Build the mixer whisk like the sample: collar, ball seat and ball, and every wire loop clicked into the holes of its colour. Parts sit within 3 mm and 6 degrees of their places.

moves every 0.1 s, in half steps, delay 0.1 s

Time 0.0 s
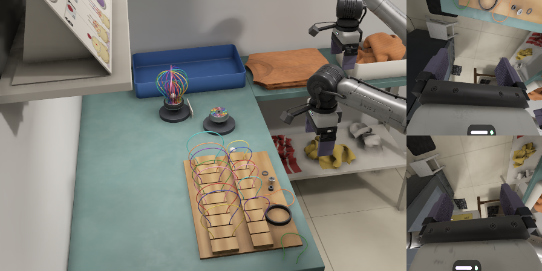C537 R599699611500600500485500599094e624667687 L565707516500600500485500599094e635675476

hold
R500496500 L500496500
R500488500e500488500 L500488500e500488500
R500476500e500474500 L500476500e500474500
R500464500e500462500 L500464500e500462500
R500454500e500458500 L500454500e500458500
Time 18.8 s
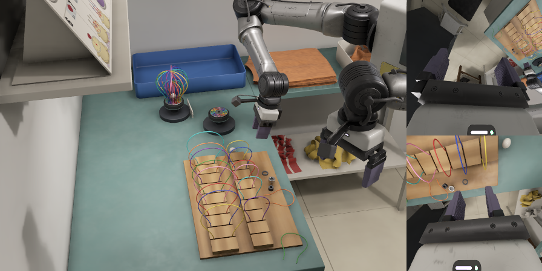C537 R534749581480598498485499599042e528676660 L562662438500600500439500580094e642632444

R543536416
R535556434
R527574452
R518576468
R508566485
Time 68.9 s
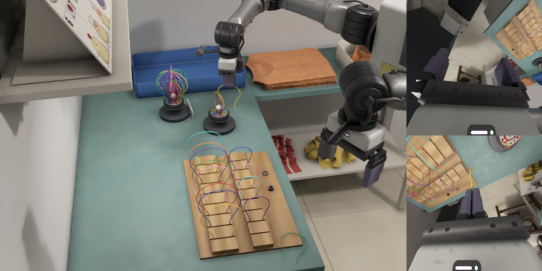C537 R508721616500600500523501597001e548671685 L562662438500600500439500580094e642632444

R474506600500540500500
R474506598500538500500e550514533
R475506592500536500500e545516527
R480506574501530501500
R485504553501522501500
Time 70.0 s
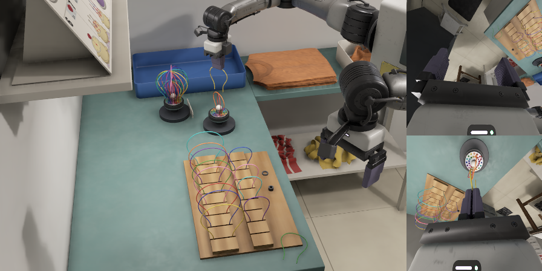C537 R500722646500600500560500580001e565674696 L562662438500600500439500580094e642632444

R500576500
R500586500
R500578500e488504492
R500562500
R500542500
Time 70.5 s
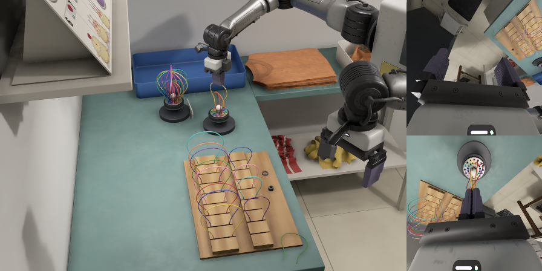C537 R500740646500600500560500580001e562674695 L562662438500600500439500580094e642632444

R500528500
R500522500
R501520499
R503520497
R504518499
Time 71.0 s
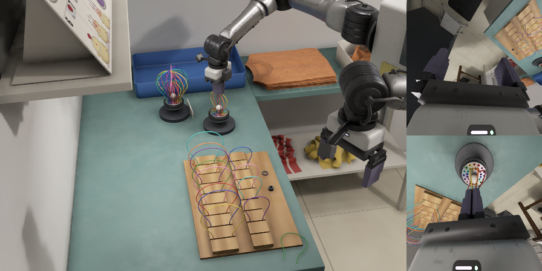C537 R500749646500600500560500580001e560674694 L562662438500600500439500580094e642632444

R506520500
R506516500
R504510502
R501502501
R501496501
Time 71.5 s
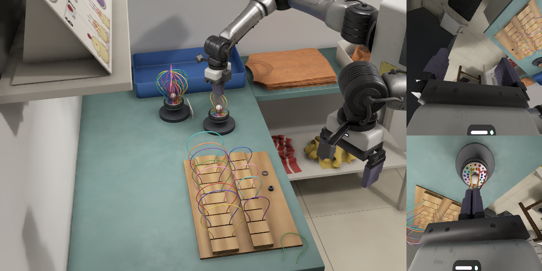C537 R500749646499600500560501580001e560674694 L562662438500600500439500580094e642632444

R500492500
hold
hold
R500496500
hold
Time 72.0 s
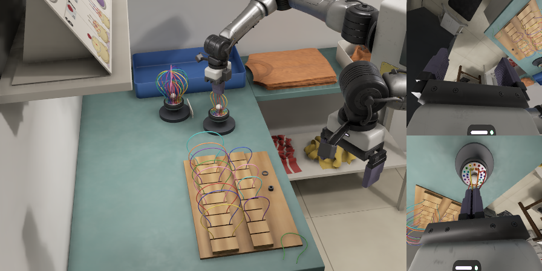C537 R500748646500600500560500580001e560674694 L562662438500600500439500580094e642632444

hold
hold
R500502500
R500506500500500500512
R500506500
hold
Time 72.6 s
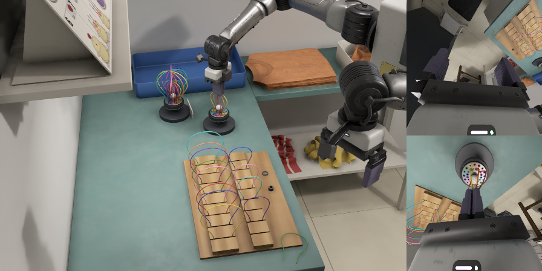C537 R500749646500600500560500580002e560674694 L562662438500600500439500580094e642632444

hold
R500496500
R502482496
R505470488500500500509
R512474471500498500500
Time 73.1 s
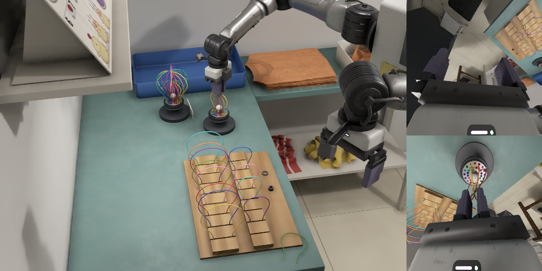C537 R500747645500600500560500580018e560674694 L562662438500600500439500580094e642632444

R519486452
R527500428500496500500
R535508407500492500500
R539514396500492500500
R541514392499492499500
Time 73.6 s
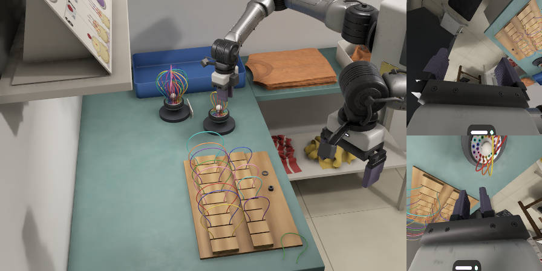C537 R507745628499600500556500583022e556673691 L562662438500600500439500580094e642632444

R542514393499492499500
R542512393500492500500
R542512393500492500500e431494428
R541512392500492500500e430492418
R539512393500492500500e432496408
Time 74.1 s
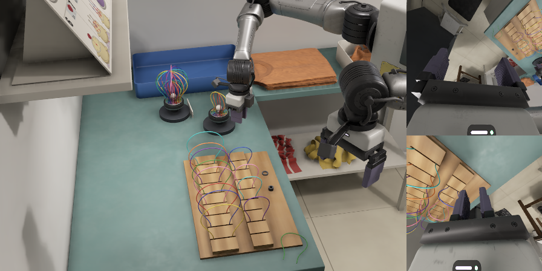C537 R518748600500600500550500587022e539672676 L562662438500600500439500580094e642631444

R542514393499492499500e438500406
R543512395499492499500e444500400
R540512395500492500500
R541514392500492500500
R542514393497492500500
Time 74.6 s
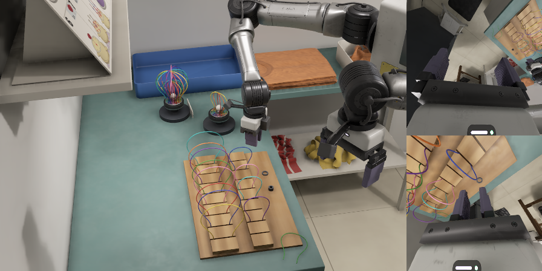C537 R529752573500600501544499590022e523672650 L562662438500600500439500580094e642632444

R542512393497492500500
R540512395500492500500e480514381
R540514395500494500500e488508377
R542512393500492500500e496510381
R542512393500492500500
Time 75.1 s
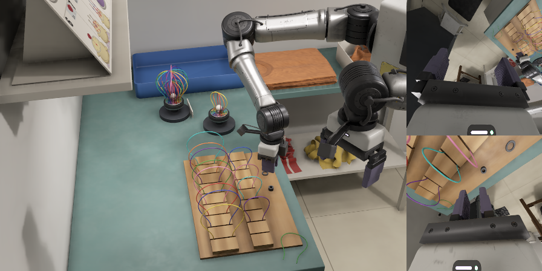C537 R539756545500600500538500592022e517676619 L562662438500600500439500580094e642632444

R542512393499492501500
R540516395499492501500
R540520398499492499500
R537534406499494499500
R532550418500494500500
